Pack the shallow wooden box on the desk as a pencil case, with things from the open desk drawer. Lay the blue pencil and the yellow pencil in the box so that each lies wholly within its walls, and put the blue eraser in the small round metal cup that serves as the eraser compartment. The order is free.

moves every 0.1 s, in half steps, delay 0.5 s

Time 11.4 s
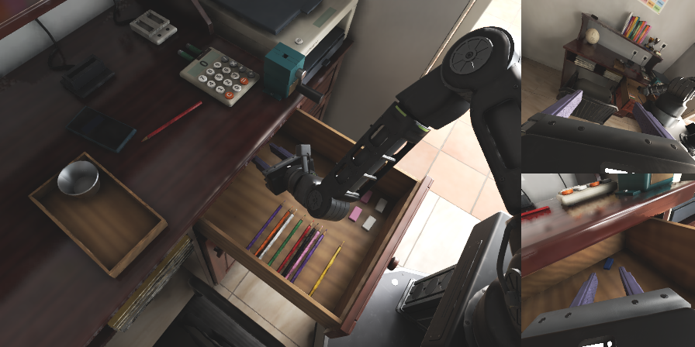C561 R511691367456551574586499552048e585588339 L579594139435542563560477577110e692549142

hold
R502498500
hold
R502498500
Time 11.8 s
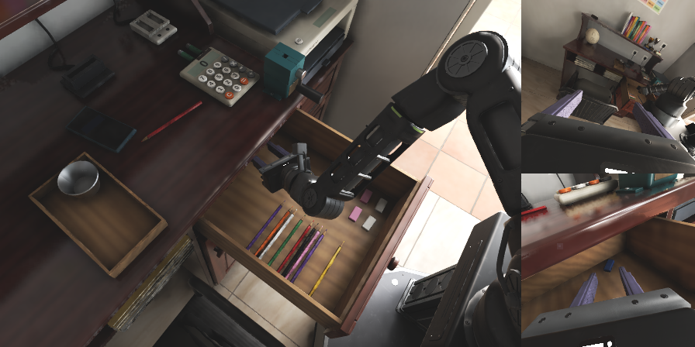C561 R509692368456550574586500551048e584589339 L579594139435542563560477577110e692549142

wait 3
R492502515
R483504532
R476506542
R475508544e484506500
R480512534e484506500
R486516523
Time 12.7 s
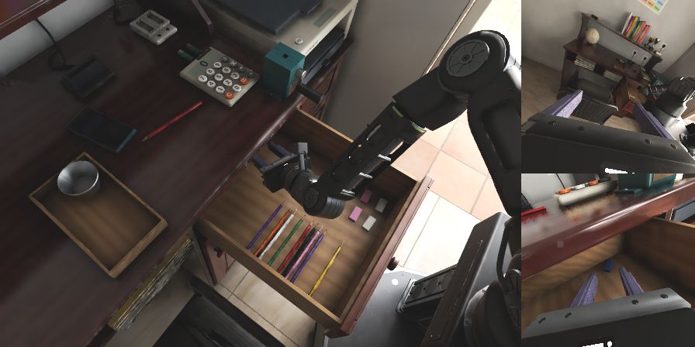C561 R510691369456550574586500551048e585589339 L579594139435542563560477577110e692549142

R492516515
R495514510
R497510506
hold
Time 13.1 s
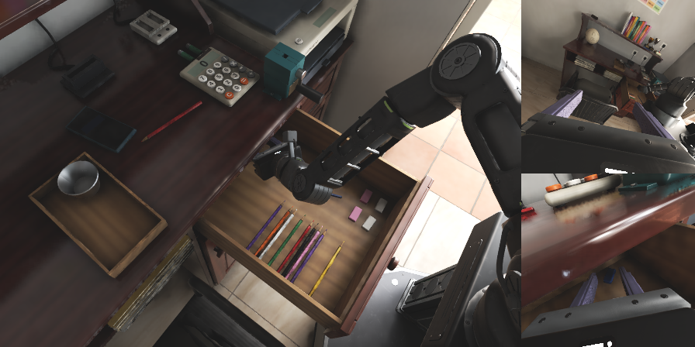C561 R504693378456550574586500551048e582590339 L579594139435542563560477577110e692548142

R502498500
R502498500500500500494
hold
hold
